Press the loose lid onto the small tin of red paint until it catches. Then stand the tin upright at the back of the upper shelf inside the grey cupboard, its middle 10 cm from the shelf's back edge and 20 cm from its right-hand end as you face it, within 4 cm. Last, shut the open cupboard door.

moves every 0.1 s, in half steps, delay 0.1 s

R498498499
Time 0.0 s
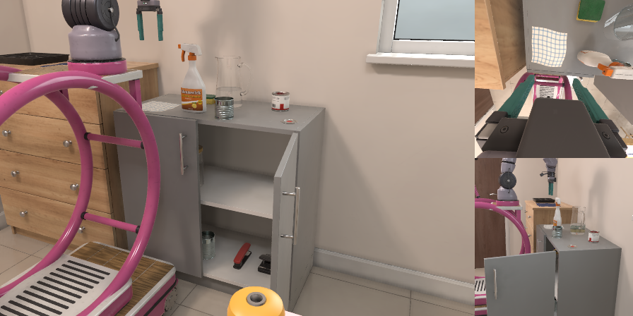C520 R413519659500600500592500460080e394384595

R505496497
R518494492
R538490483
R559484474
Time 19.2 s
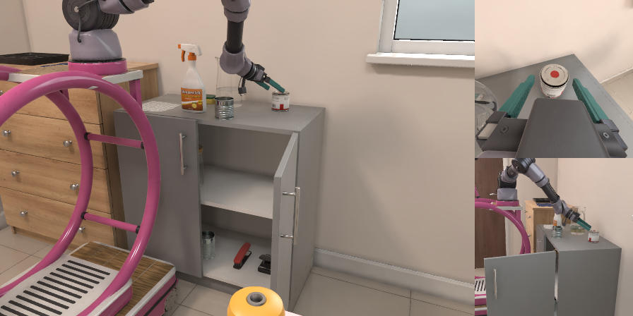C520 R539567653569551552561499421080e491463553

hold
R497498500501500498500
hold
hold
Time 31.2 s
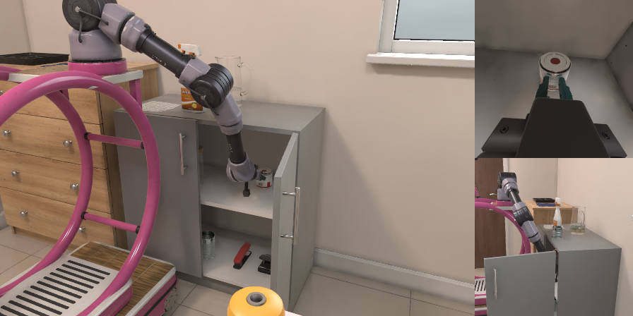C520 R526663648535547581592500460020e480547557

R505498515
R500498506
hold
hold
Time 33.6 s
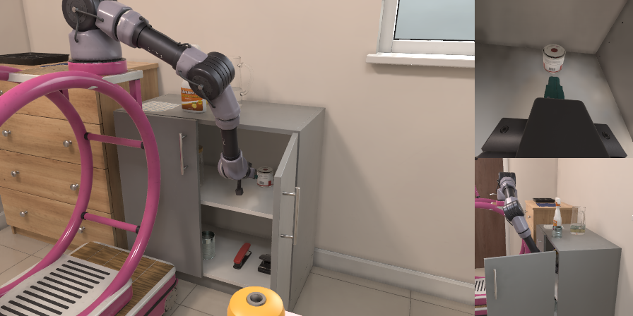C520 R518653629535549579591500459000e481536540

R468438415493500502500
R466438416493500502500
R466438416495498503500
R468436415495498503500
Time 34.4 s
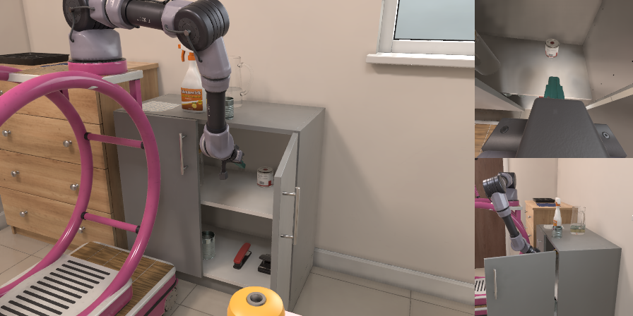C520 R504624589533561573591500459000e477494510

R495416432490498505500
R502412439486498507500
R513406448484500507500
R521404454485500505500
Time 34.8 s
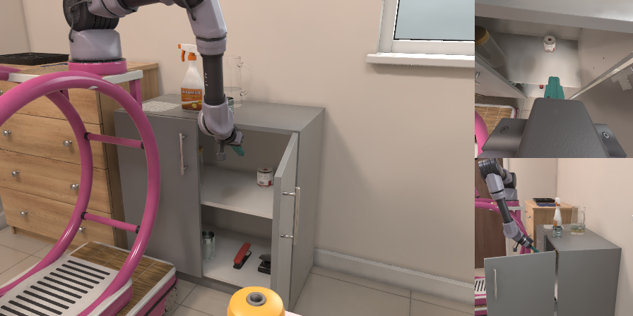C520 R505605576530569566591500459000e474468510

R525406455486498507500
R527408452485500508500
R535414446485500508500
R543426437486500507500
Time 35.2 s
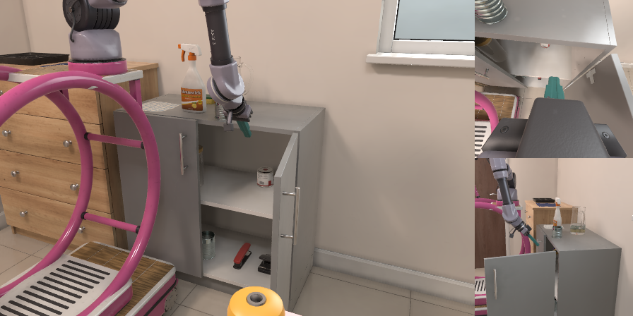C520 R510588566526576559591500459000e472448518

R553444429488500505500
R559460422489500504500
R564476416492500503500e511502518
R566488414495500503500e516522503
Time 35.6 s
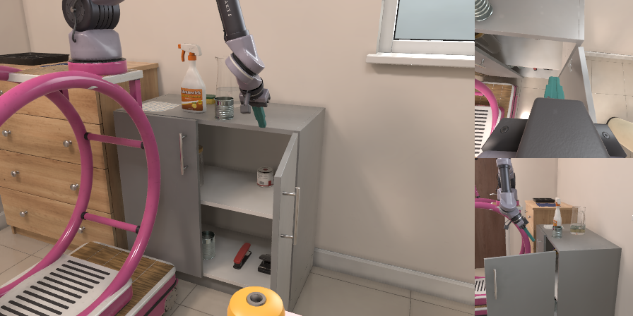C520 R523577550523582552592500460000e471435529

R566496414495500503500e520534496
R567498415493500502500
R566498414494500500500
R563504417496500502500
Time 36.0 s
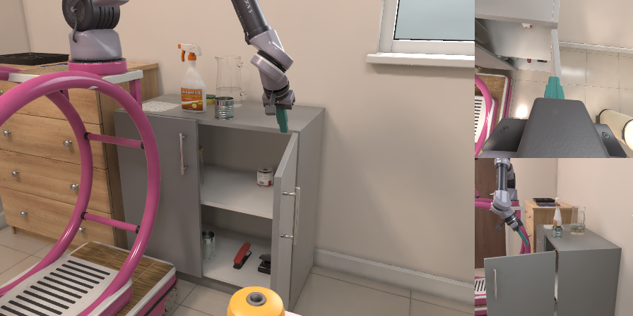C520 R538576532521585548592500460000e475442529

R552528426496502502500
R540552444
R517568467498500499500e517576477
R502572488498500499500e511564481
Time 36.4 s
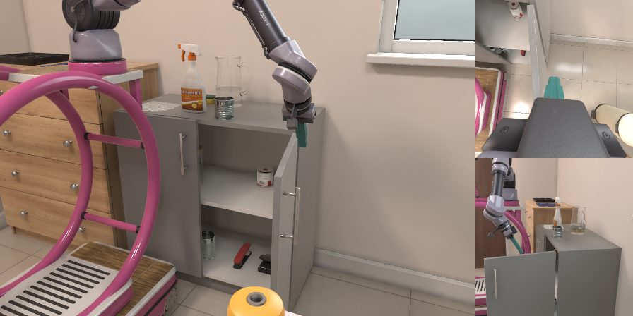C520 R548587517520586547592501460000e480460524

R496558499
R496538502
R497518500
hold
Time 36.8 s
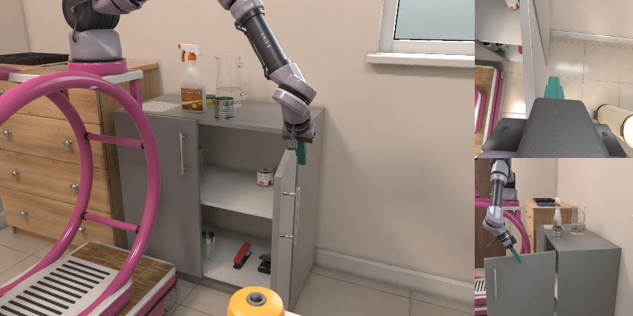C520 R548596517520586546592500460000e482467523

R497496500
R497496500
hold
hold
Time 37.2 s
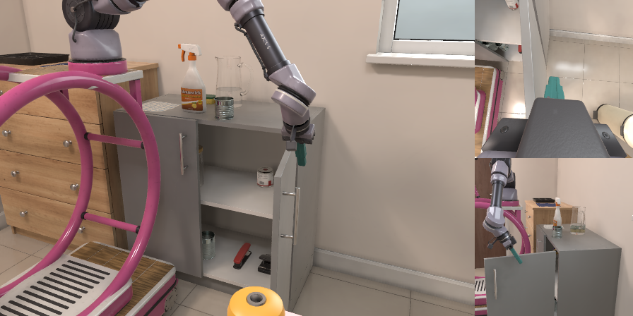C520 R548596517520586546592500460000e482467523

R497498500
R485496503
R472496505
R459496507
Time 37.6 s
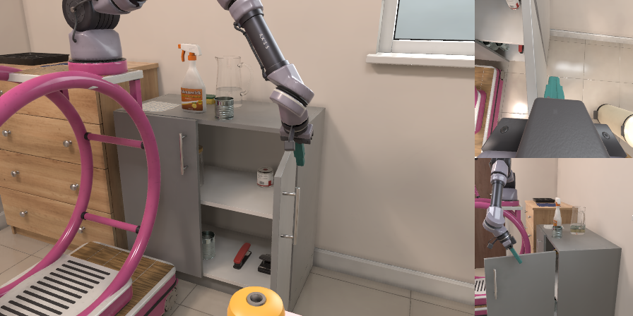C520 R546596517520586546592500460000e481467523

R450498510
R430498511
R415496517e474458481
R403498525e470454477
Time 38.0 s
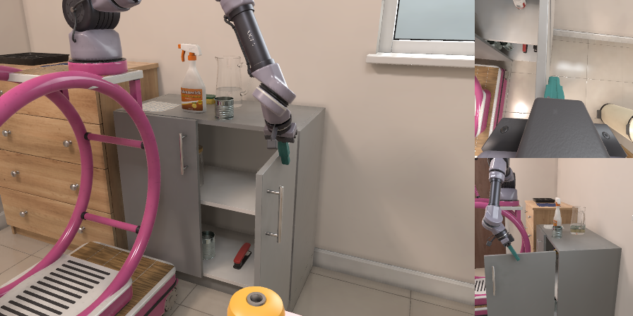C520 R532596520520586546592500460000e477458520

R399498538e470456480
R402498547e472460484
R405496556e472466484
R414496566e475472484
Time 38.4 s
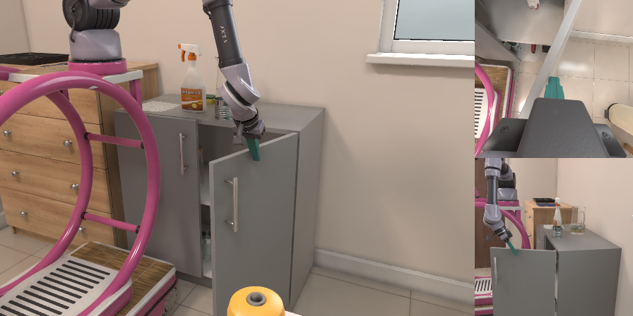C520 R511596530521587546592500460000e470448516

R419498576
R429498584
R437498589
R448498592
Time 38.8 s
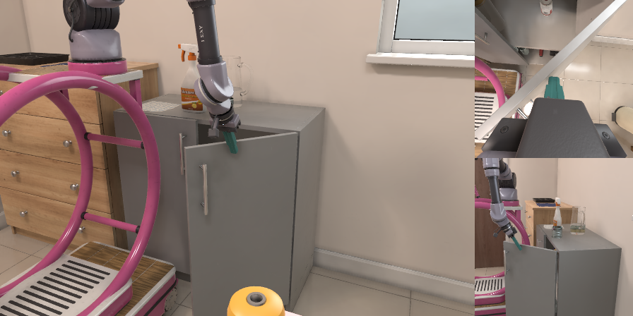C520 R495596548520587546591500460000e465445511

R458498593
R465498594
R471498589
R482498582
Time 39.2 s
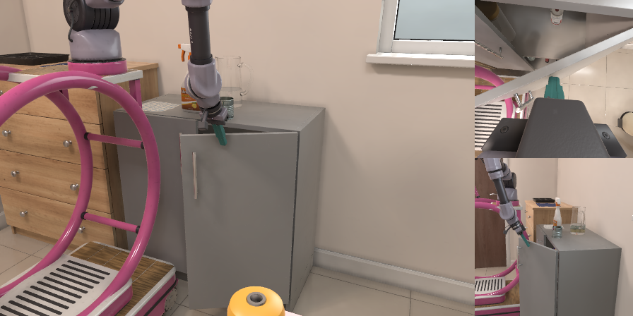C520 R488596565520587546592500460000e466447511

R492498574
R497498568
R499498562
R502498557
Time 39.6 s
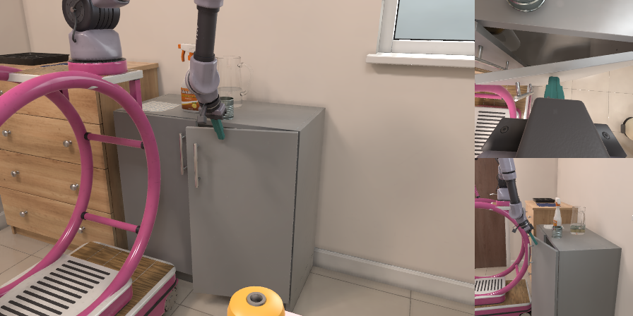C520 R487596581520587546592500460000e477446528

R502498549
R505498541
R505498534
R505498528
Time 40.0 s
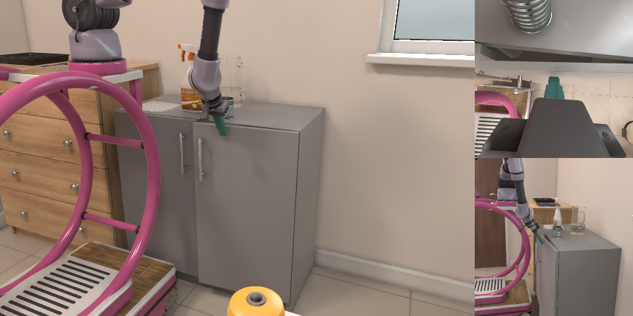C520 R488596591520587546592500460000e481446539

R503498524
R503496518
R503496515
R502498510
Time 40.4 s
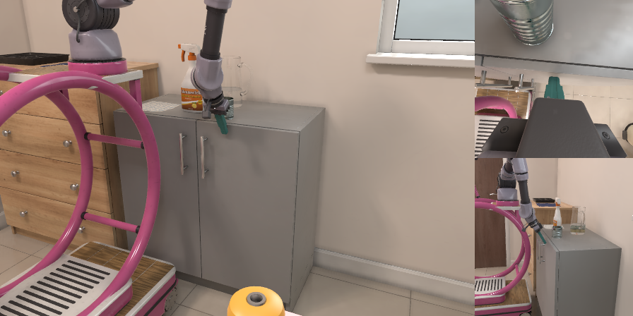C520 R489596596520587546592500460000e483447545

hold
hold
R498496493
R497494482500500500540
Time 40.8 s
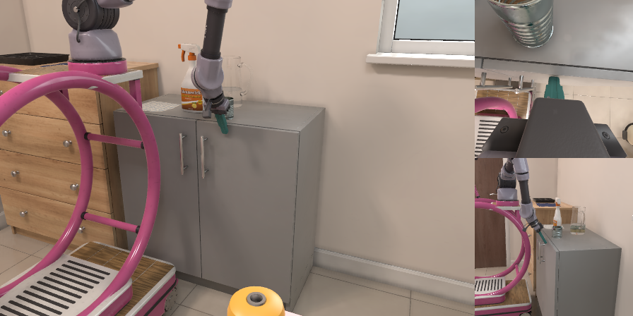C520 R489596597520587546592500460000e483446546

R500488463500500500540
R505480451500500500540
R513474448500500500540
R519470453500500500540
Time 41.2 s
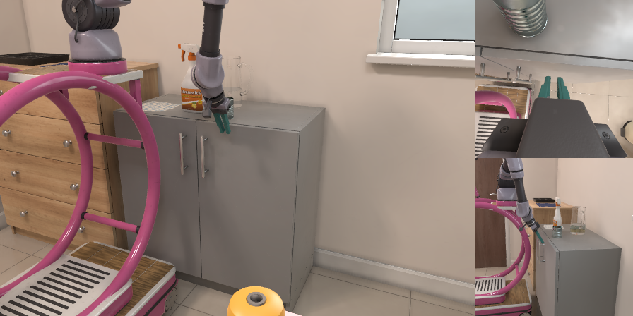C520 R490593588520587546592500460028e480444538

R517476465500500500540
R510484479
R503492490
hold
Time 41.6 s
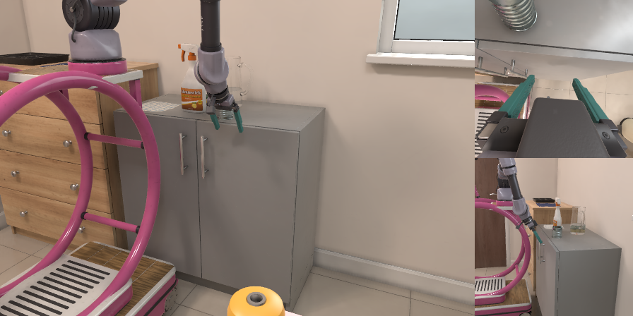C520 R494589582520587546592500460080e473440527

hold
hold
hold
hold
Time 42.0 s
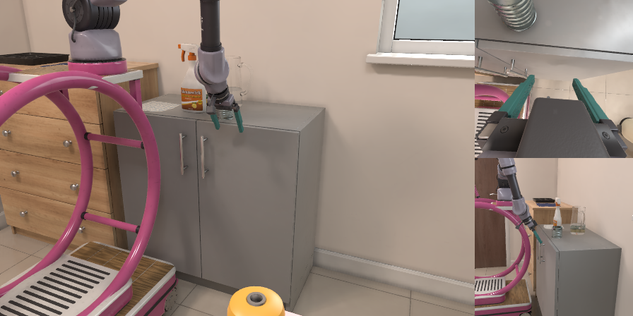C520 R494589582520587546592500460080e473440527

R497498503
hold
R499498502
hold
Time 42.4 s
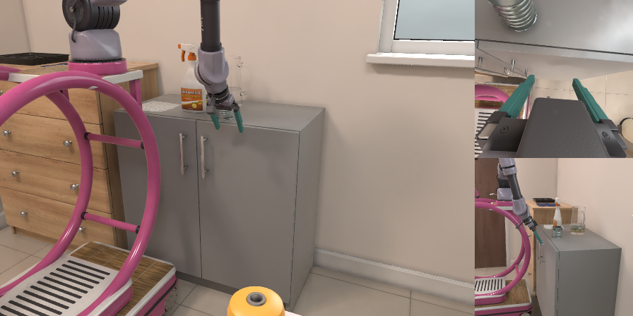C520 R494589582520587546592500460080e473440527

hold
hold
hold
hold
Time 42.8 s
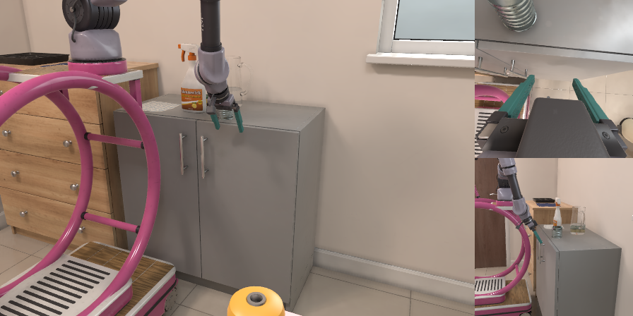C520 R494589582520587546592500460080e473440527

hold
hold
hold
hold
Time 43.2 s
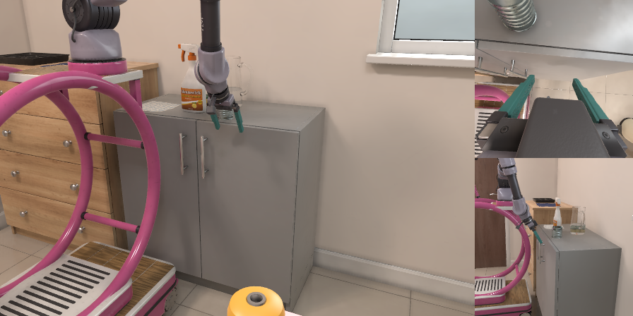C520 R494589582520587546592500460080e473440527

hold
hold
hold
hold
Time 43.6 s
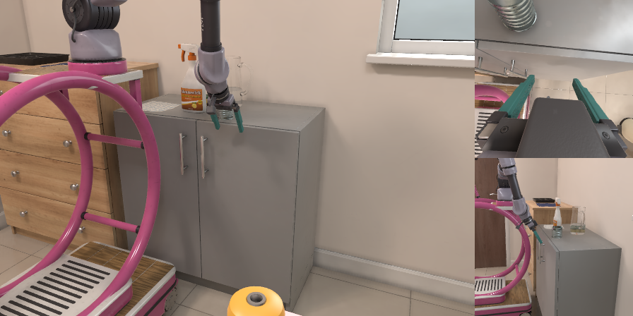C520 R494589582520587546592500460080e473440527

hold
hold
hold
hold
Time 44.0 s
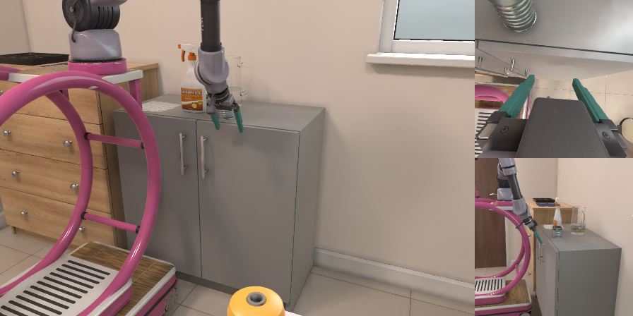C520 R494589582520587546592500460080e473440527

hold
hold
hold
hold
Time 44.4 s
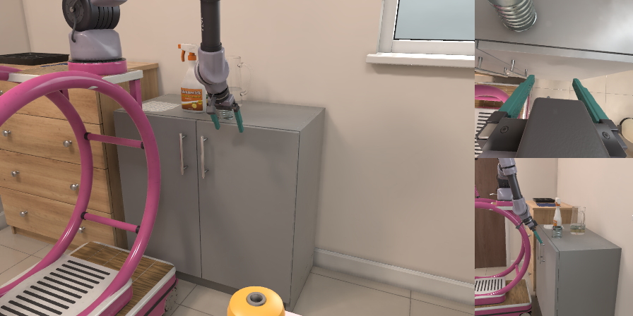C520 R494589582520587546592500460080e473440527

done
